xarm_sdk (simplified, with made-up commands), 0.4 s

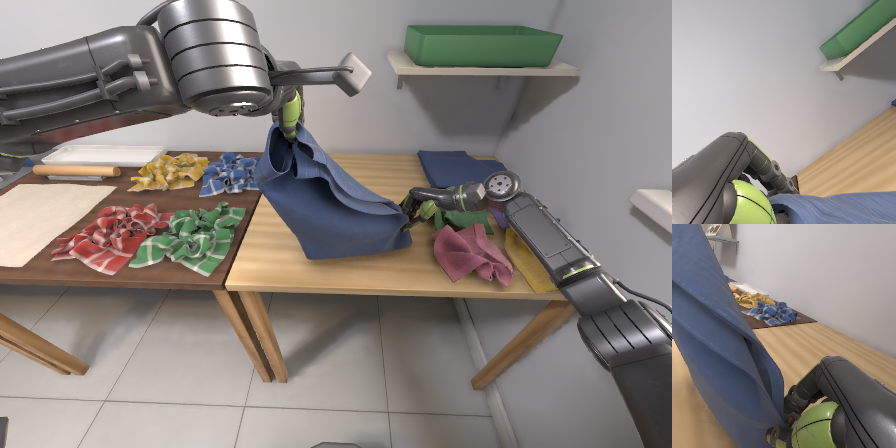R 595 -143 875, -16 53 -83, 75 61 25, 0, tips 16 35 126, 21 50 126, 6 49 127, -13 47 122, -28 49 109. L 515 82 1144, 46 0 -89, -89 1 -46, 2, tips 13 -30 123, 21 -47 124, 7 -48 126, -12 -47 122, -28 -89 109. Base. Head 2 42. Camera 107 2 1311, 74 3 -67, 4 -100 0
right.set_servo_cartesian([594.6, -143.3, 875.2, 163.4, -29.7, 137.3])
right.set_gripper_position(0)
right.move_thumb(16.0, 35.5, 125.5)
right.move_index(21.4, 50.4, 125.7)
right.move_middle(6.4, 49.5, 126.6)
right.move_ring(-12.8, 46.9, 122.0)
right.move_little(-27.5, 48.7, 109.4)
left.set_servo_cartesian([515.4, 82.2, 1144.4, -152.3, 0.2, -90.5])
left.set_gripper_position(20)
left.move_thumb(13.4, -30.4, 123.3)
left.move_index(21.1, -47.2, 124.5)
left.move_middle(6.6, -48.3, 126.1)
left.move_ring(-12.1, -47.3, 122.0)
left.move_little(-27.7, -88.7, 109.4)
base.move(0.0, 0.0, 0.0)
head.move(2.1, 42.1)

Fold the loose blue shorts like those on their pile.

right.set_servo_cartesian([592.1, -144.4, 871.7, 162.6, -27.2, 140.3])
right.move_thumb(19.0, 69.5, 110.1)
right.move_index(18.5, 30.4, 116.2)
right.move_middle(4.8, 38.8, 120.8)
right.move_ring(-12.8, 47.7, 121.9)
right.move_little(-27.0, 49.3, 109.3)
left.set_servo_cartesian([510.1, 79.8, 1139.9, -152.4, 0.2, -90.5])
left.set_gripper_position(0)
left.move_thumb(18.0, -56.1, 113.5)
left.move_index(18.9, -31.4, 116.3)
left.move_middle(5.0, -38.1, 120.1)
left.move_ring(-12.1, -47.1, 121.9)
left.move_little(-27.5, -88.8, 109.7)
base.move(-0.1, 0.0, 0.0)
head.move(2.1, 41.9)
